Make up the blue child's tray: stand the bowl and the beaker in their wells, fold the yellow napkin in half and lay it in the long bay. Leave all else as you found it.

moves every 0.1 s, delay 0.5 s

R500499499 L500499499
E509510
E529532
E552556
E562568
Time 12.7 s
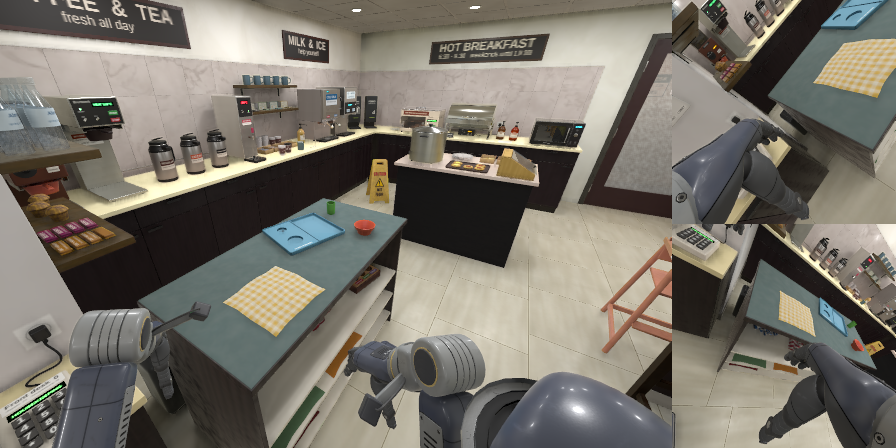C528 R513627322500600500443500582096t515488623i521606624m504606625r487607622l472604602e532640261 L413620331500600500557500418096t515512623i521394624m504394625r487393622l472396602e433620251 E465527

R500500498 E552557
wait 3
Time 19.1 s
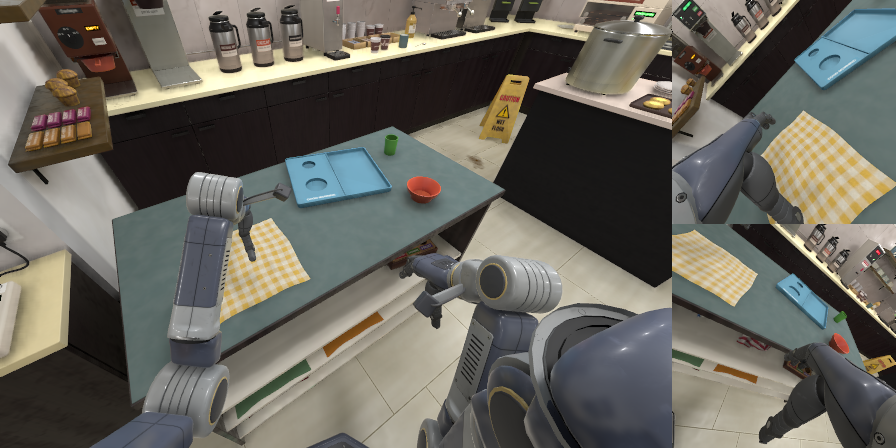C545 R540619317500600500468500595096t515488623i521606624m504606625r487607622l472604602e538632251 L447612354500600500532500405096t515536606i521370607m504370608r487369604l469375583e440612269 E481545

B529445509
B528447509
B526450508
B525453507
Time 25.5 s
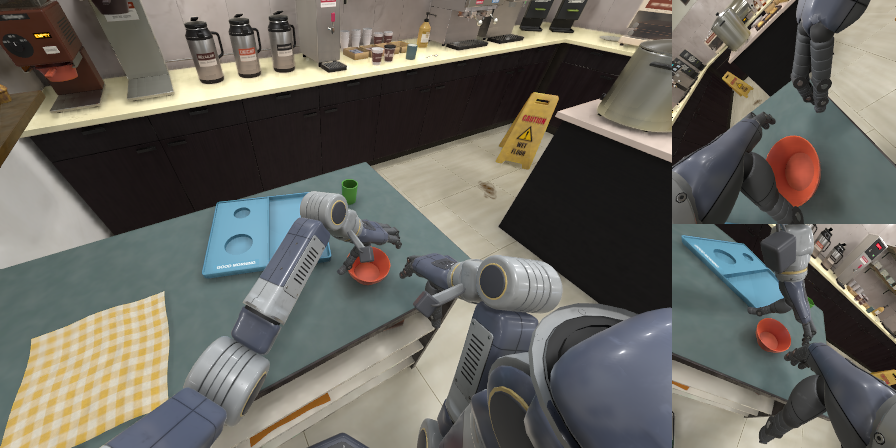C545 R540619317500600500468500595096t515488623i521606624m504606625r487607622l472604602e541632254 L519630349500600500413500450096t515536606i521370607m504370608r487369604l469375583e458605276 E481545

Lt500497502i500507505m500506504r500504503l501504504
Lt500497502i500507504m500505504r500506504l500505505
Lt500497502i500506504m500505504r500506504l500505504
Lt500496502i500506503m500505503r500505503l500505504
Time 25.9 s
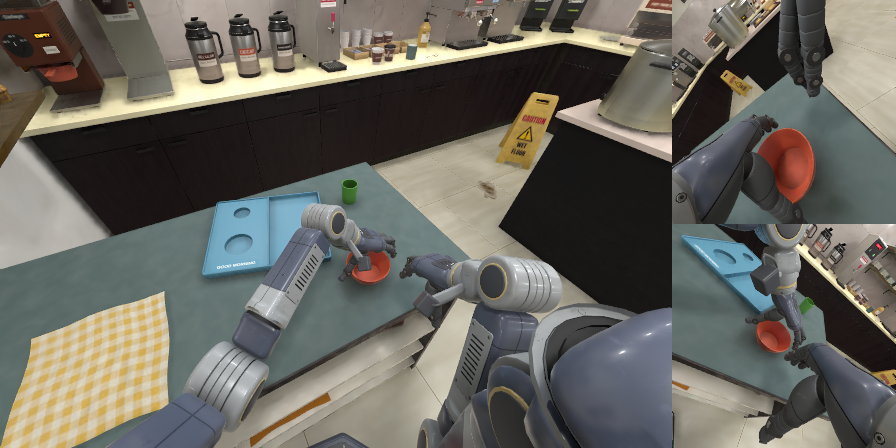C545 R540619317500600500468500595096t515488623i521606624m504606625r487607622l472604602e541632254 L518638349500600499413500450096t515531612i521378614m504376614r487377611l471381590e458607274 E481545

Lt500495502m500506503r500505503l500504503
Lt500495503i500501500m500506503r500505503l500504503
Lt500496503m500505503r500505503l500507505
Lt500496502i500499499m500505502r500505502
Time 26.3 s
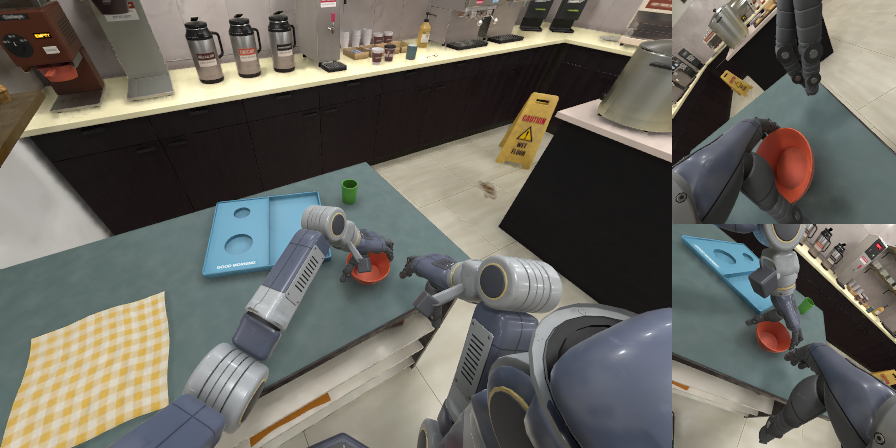C545 R540619317500600500468500595096t515488623i521606624m504606625r487607622l472604602e541632254 L518639349500600500413500450096t515527615i521386620m504383619r487383616l472387596e458607274 E481545

Lt500496502m500505501r500505501
Lt500494503m500505501r500505501l500502501
Li500498500r500506500
Lt500497501i500499500r500501500l500499500
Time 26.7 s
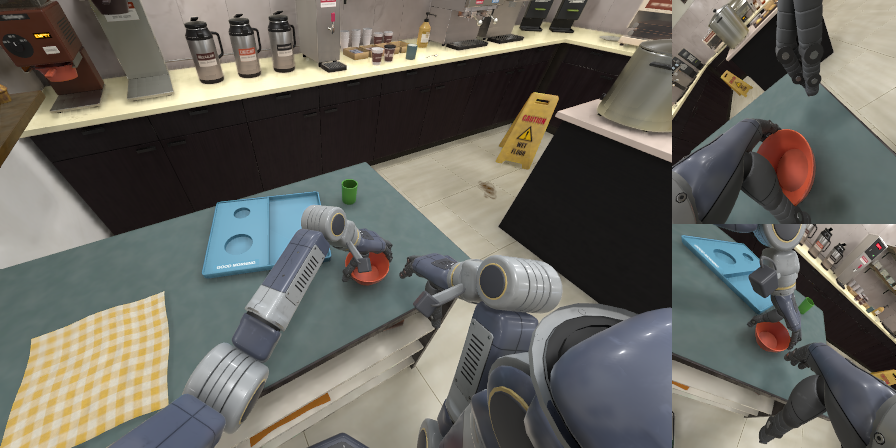C545 R540619317500600500468500595096t515488623i521606624m504606625r487607622l472604602e541632254 L518639349500600500413500450096t515521618i521389621m504390623r488389620l472393600e458607274 E481545

Lt500491502i500504501m500504501
Lt500484503i500508502m500506501
Rt500504501i500496501m500496500r500496500l500497502 L500497499t499485503i500507502m500508501r500503501
Rm500495500r500495500 L500487499m500510501r500506502
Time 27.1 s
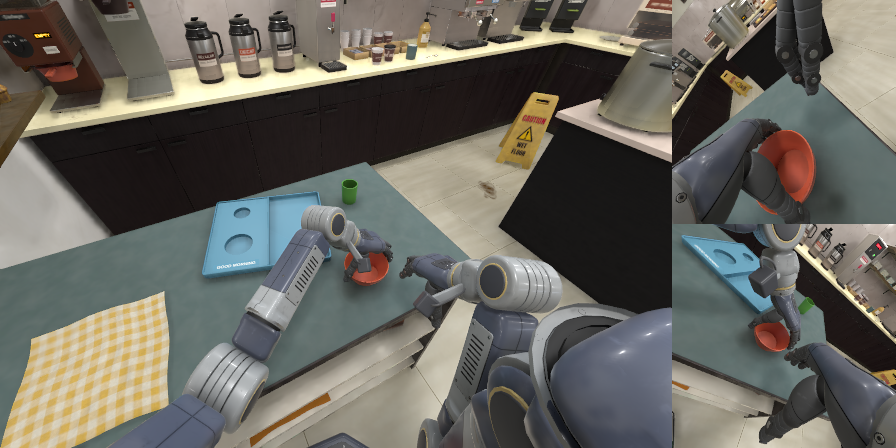C545 R540619317500600500468500595096t515488623i521606624m504606625r487607622l472604602e541632254 L518639349500600500413500450096t515517621i521388620m504394625r488396621l472398604e458607274 E481545

Rt500504501i500495501m500495500r500495500l500497502 L497476500t498490502m501511501r501507502
Rt500505501m500499500r500497500l500498501 L484470503
Rt500515502i500493501m500498500 L469472506500499500500t497490502r501505501
Rt500505501i500498500 L458480510500496500500
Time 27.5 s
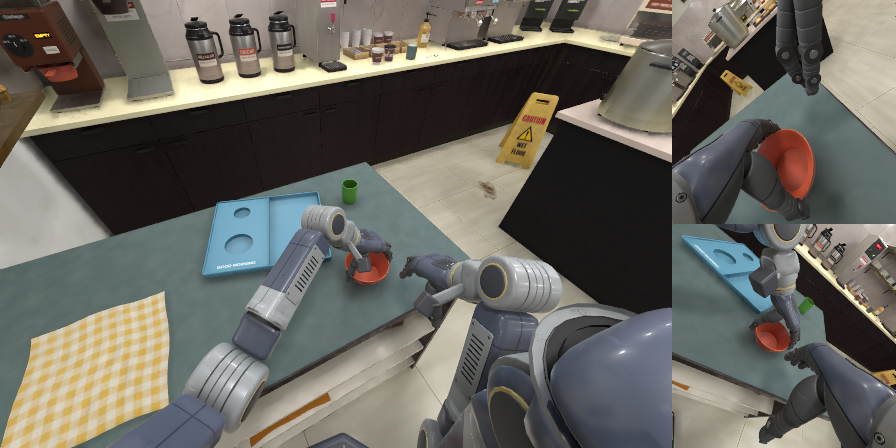C545 R540619317500600500468500595096t515488623i521605624m504606625r487606622l472604602e541632254 L518639349500600499413500450096t516511622i521391621m504393625r487395621l472399604e458607274 E481545

R500499500t500510501i500495501m500495500 L451490512500492500500
R506498507t500493499i500503499m500499500 L449495511500489500500
R513496515 L450497511500489500500
R516495520i500504499 L458498509500491500500
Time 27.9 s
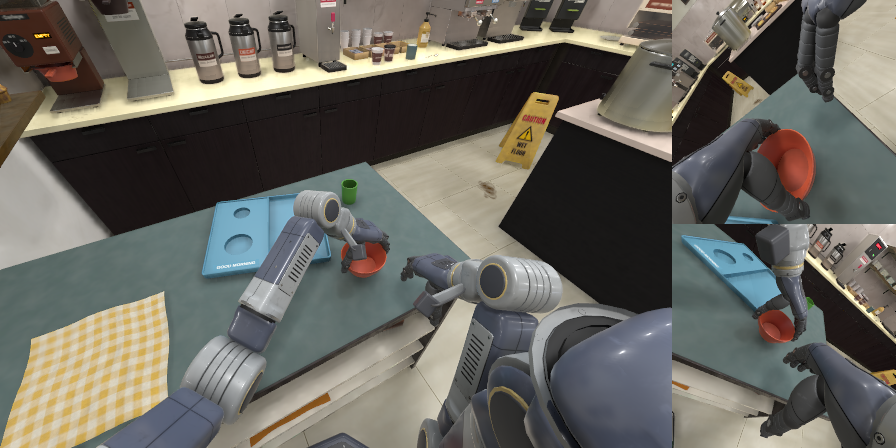C545 R540619317500600500468500595090t515495625i521599626m504601625r488600622l472600605e541632254 L514629350500600500413500450096t516512622i521392622m504394625r488396622l472399604e457605276 E481545

R516495521e509497528 L466498507500493500500
R517495520e519496522 L470498507500493500500
R521494524e520494525 L465497508501492501500
R526492531e517491532 L456497510501490501500
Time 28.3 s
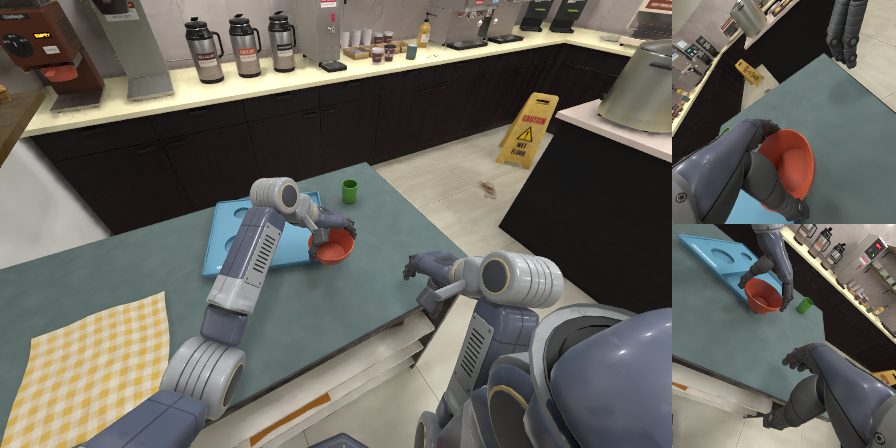C545 R543619320500600500468500595082t515500626i521597626m504598625r488600622l472600605e541632257 L493624356500600500421500439096t516512622i521392622m504394625r488396622l472399604e449606277 E481545

R528491536 L450497511500489500500t496489502
R529491538501501500500 L449497512500489500500
R529491538 L449497512500489500500
R529491537 L449497511500489500500
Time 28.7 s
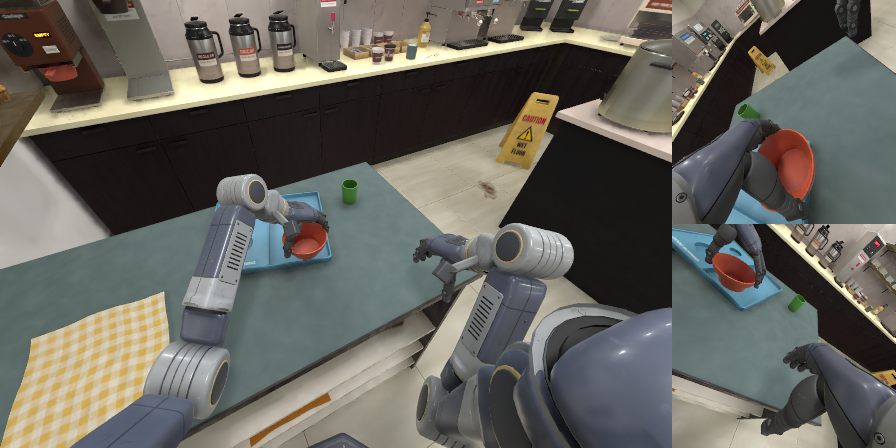C545 R550617330500600499468501595089t515495625i521599625m504599625r488600622l472600605e544630269 L477624360500600500429500430096t516512622i521392622m504394625r488396622l472399604e443607276 E481545

R530491536 L450497511501491500500
R530491536 L451499510500494501500
R529491537 L460502509500497501500
R529491537501501499500 L472506506
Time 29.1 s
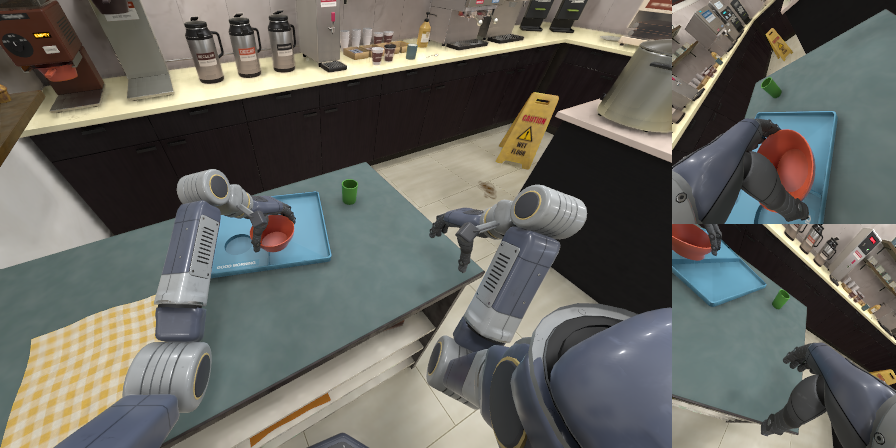C545 R563614346499600500468500595089t515495625i521599625m504599625r488600622l472600605e552625284 L456623365500600500441500419096t515512622i521392622m504394625r488396621l472399604e437606277 E481545

R529492537 L485506502t499490502r501506501
R529492537
R529494536 L499499498
R528498535 L500499498
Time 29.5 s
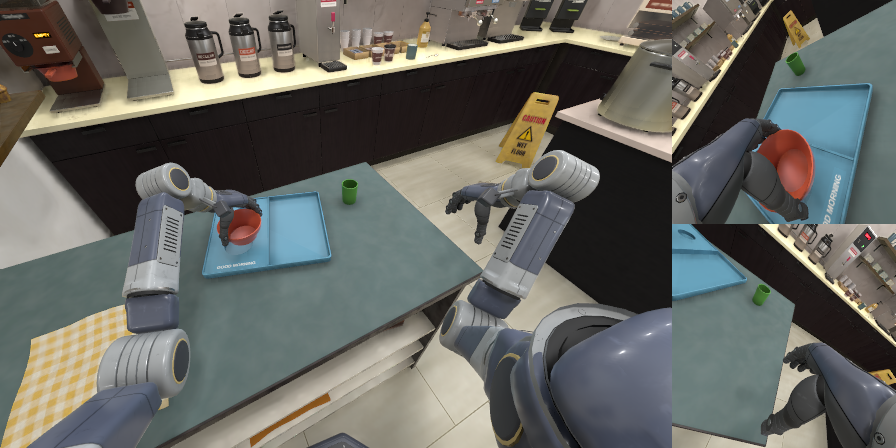C545 R577610363499600499468500595089t515495625i521599625m504599625r488600622l472600605e559616296 L434623371500600500451500413096t514512622i521392622m504394625r488396621l472399604e429601279 E481545

R521505527
R511512515
R504511506
R501505501
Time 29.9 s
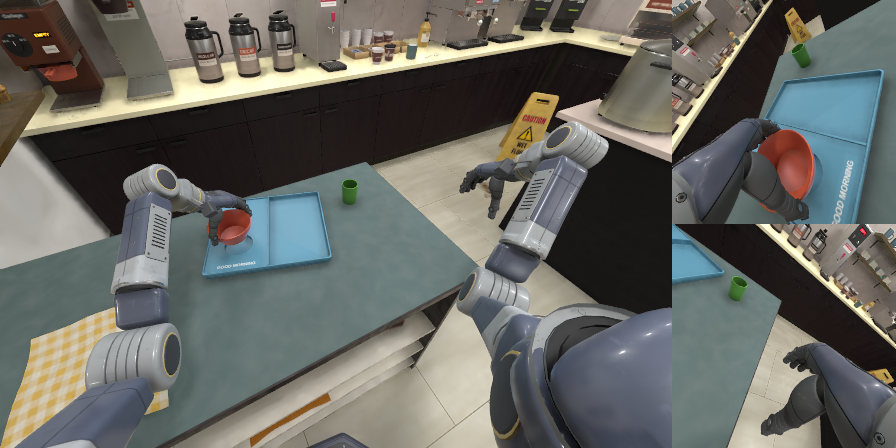C545 R590607380500600499469500595089t515495625i521599625m504599625r488600622l472600605e567604306 L428625372500600500451500413096t515512622i521392622m504394625r488396621l472399604e427599279 E481545

hold
hold
hold
hold
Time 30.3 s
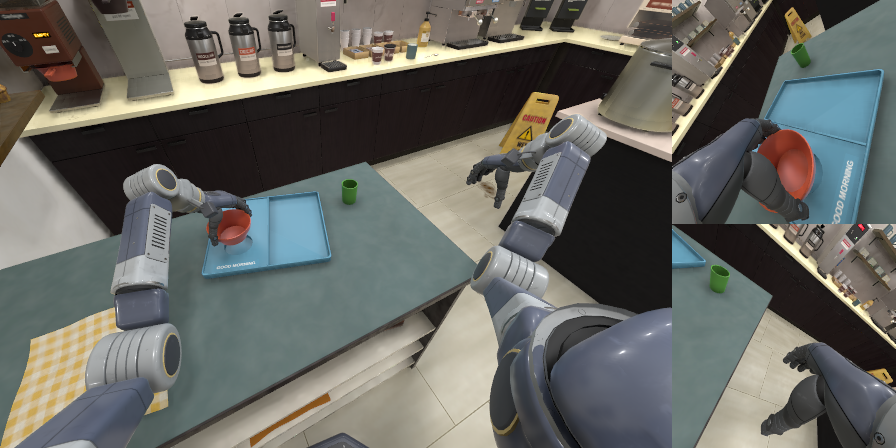C545 R598610390500600500469500595089t515495625i521599625m504599625r488600622l472600605e572595311 L428625372499600500451500413096t515512622i521392622m504394625r488396621l472399604e426599279 E481545

R498498498
R498497497
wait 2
Lt498491502i499504501
hold
